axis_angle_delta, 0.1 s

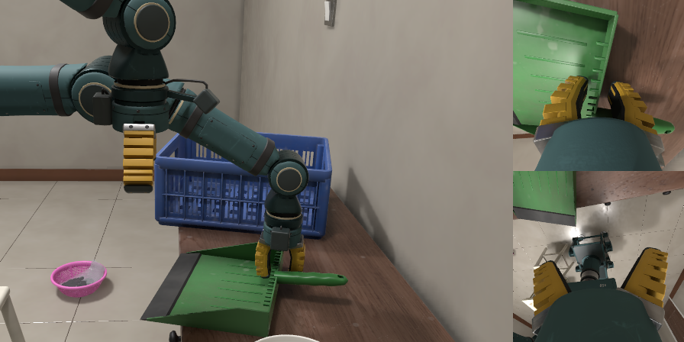R 481 -144 292, 0 0 -100, 0 -100 0, 87. L 721 47 34, 0 0 -100, 96 -29 0, 32. Camera 520 -802 522, 16 93 -32, 99 -15 6

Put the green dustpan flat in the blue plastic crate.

right position: 0.0 0.0 0.0
left position: 0.0 0.0 -0.9; rotation: -0.22 -0.97 -0.07 0.2; gripper: 3.0
